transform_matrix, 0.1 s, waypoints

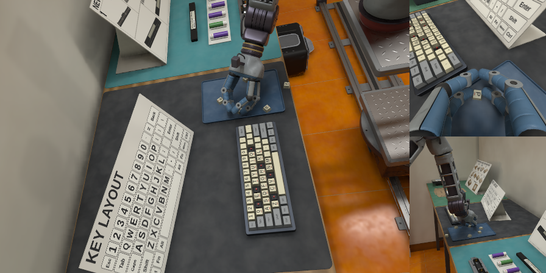R 778 267 32, 42 63 -66, 83 -55 0, 0, tips 18 -6 147, 18 8 147, -18 14 147, -18 -15 147. Base. Camera 736 840 731, 16 -57 -81, -98 3 -21
matrix: 0.365 0.832 0.418 0.778 0.545 -0.555 0.628 0.267 0.755 -0.002 -0.656 0.032; gripper: 0.000; thumb: 0.018 -0.006 0.147; index: 0.018 0.008 0.147; middle: -0.018 0.014 0.147; ring: -0.018 -0.015 0.147
base: 0.000 0.000 0.000

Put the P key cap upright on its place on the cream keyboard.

matrix: 0.365 0.832 0.419 0.778 0.547 -0.555 0.626 0.267 0.753 0.001 -0.658 0.036; thumb: 0.018 -0.001 0.145; index: 0.018 0.003 0.144; middle: -0.018 0.005 0.144; ring: -0.018 -0.006 0.144
